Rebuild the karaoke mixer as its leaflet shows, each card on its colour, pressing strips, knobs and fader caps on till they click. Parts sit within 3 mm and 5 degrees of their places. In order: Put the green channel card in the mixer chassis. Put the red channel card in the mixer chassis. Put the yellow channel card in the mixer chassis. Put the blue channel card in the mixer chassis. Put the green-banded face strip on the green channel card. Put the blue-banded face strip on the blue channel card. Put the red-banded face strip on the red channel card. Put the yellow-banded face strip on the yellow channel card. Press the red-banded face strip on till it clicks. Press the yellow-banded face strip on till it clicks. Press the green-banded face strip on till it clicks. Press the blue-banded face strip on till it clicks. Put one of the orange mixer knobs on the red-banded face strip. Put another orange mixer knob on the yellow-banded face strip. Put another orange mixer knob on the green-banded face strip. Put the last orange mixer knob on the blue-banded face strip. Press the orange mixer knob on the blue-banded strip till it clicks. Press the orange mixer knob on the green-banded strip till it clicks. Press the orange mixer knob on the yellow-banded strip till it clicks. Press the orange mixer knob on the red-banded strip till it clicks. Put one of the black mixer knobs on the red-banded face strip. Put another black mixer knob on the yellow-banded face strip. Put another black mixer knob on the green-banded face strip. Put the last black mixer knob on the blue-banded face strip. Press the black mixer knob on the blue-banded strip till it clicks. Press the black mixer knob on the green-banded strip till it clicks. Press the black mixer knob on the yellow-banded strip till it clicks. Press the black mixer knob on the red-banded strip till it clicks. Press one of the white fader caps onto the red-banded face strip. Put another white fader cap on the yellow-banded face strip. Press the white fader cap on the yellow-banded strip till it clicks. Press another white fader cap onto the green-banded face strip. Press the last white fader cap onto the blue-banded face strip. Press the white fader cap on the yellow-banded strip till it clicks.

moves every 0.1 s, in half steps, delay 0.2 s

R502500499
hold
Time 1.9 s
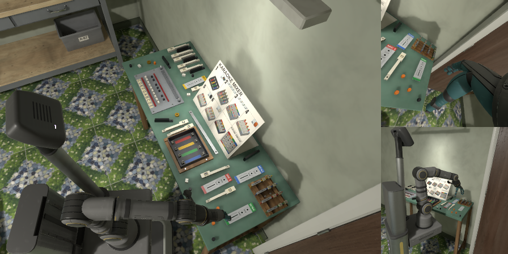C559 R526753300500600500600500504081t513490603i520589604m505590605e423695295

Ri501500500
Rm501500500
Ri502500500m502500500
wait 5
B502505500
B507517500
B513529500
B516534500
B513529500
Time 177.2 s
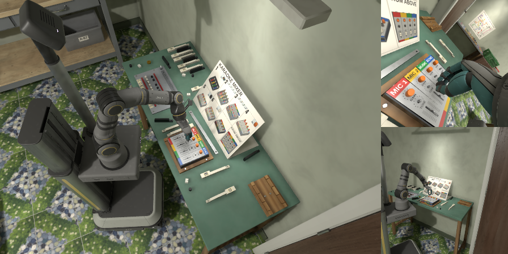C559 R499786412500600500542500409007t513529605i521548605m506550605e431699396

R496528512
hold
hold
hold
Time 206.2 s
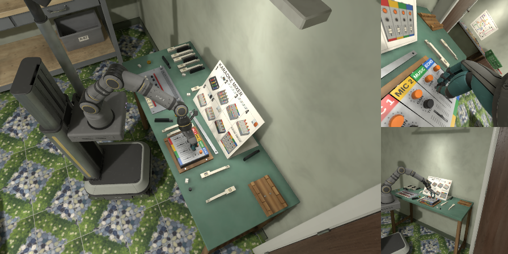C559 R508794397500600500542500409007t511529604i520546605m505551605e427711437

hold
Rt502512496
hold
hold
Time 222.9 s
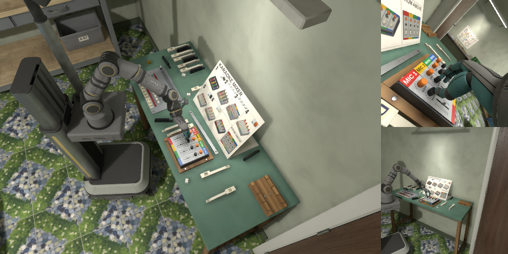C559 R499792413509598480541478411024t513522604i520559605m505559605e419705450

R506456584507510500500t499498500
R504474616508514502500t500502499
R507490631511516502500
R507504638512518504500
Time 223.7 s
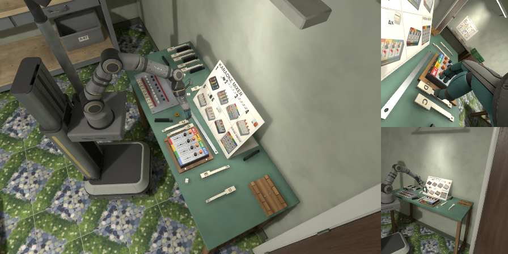C559 R501788448505599488527488405026t513520604i520558605m505559605e421708458

R505516639512516504500
R507518638512518504500
R506520636512518504500
R504530630512516504500
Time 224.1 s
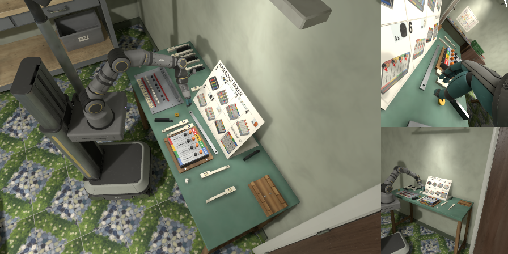C559 R502790470502600494518494402026t513520604i520558605m505559605e426716466

R504538618509514504500
R503544591507512503500
R501542558506508501500
R502530529
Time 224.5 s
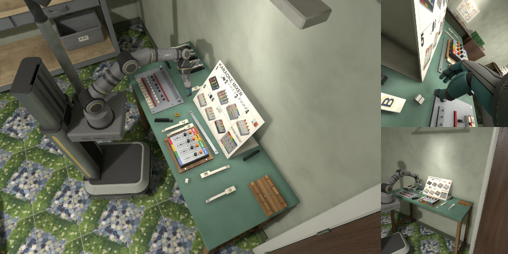C559 R503795486500600498511498401026t513520604i520558605m505559605e432729474

R500518512
hold
hold
hold
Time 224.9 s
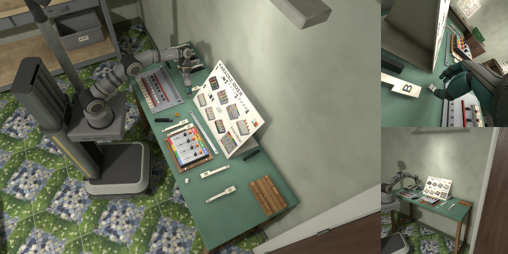C559 R503799490500600500509500400026t513520604i520558605m505559605e433733476

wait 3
R501498497
hold
hold
R501516497501502502500
R502534496501504502500
R502548496
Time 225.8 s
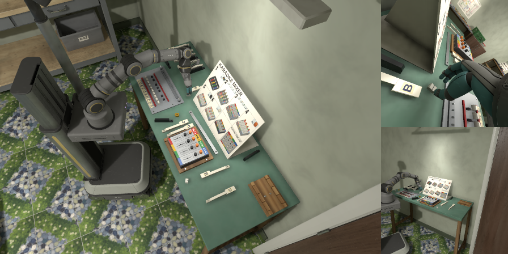C559 R503800490500600500509500400026t513520604i520558605m505559605e434734476

R501546497
R499534498
hold
hold
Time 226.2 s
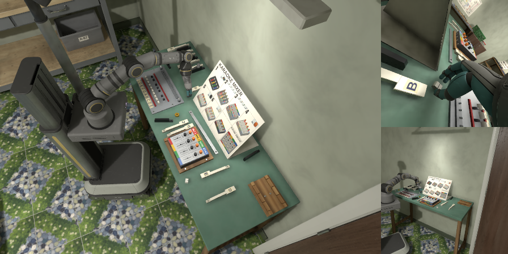C559 R503807490499600500507500400026t513520604i520558605m505559605e435737477

hold
hold
Rt500503500i500498500m500497500
Rt500505500i500495500m500495500
Rm500495500
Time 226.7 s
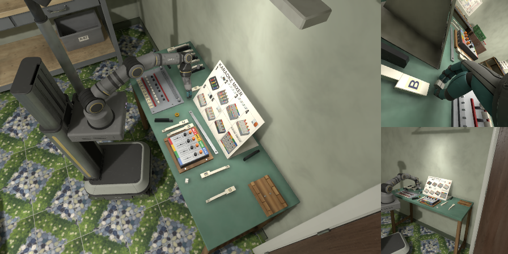C559 R503808490499600500507500400025t513520604i520558605m505558605e435738477

Rt500504500i500495500m500495500
Rt500504500i500495500m500495500
Rt500504500i500495500m500495500
Rt500504500i500495500m500495500
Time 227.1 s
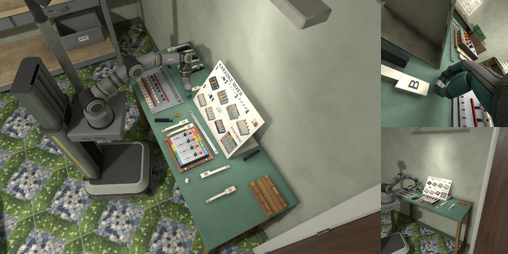C559 R503808490499600500507500400013t513526605i520551605m505551606e435738477

Rt500501500i500499500m500499500
Rt501510496i499496498m500496497
Rt502520492i498492496m500492495
R501496497t503525489i497489495m499489494
R501474497t502523491
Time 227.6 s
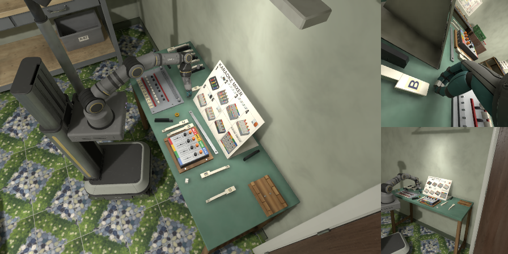C559 R503808490499600500507500400010t513527604i520550605m505550605e435738477

R501446497t502522491
R499414491
R497396481500498500500
R491410444500494500500e474418459
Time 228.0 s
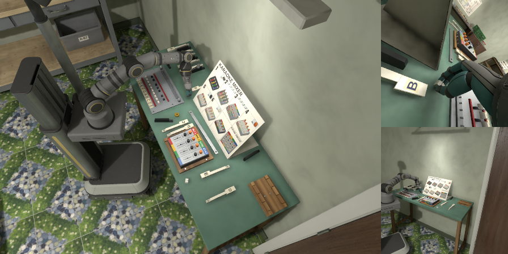C559 R503801490499600500507500400009t513528604i519550605m505549605e434735476

R484438408500488500500
R479468376500484500500
R474486365498482501500
R473494361498482501500
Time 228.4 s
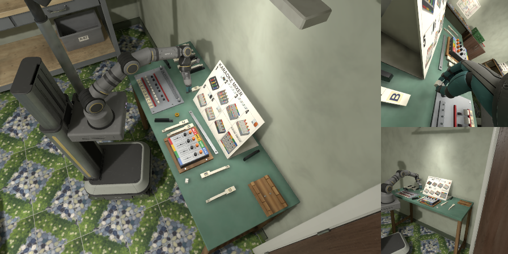C559 R502790481500600500511500401009t513529604i519550605m504549605e429721469

R474498358498482501500
R474500358500482500500
R474500358500482500500
R473500361501482502500
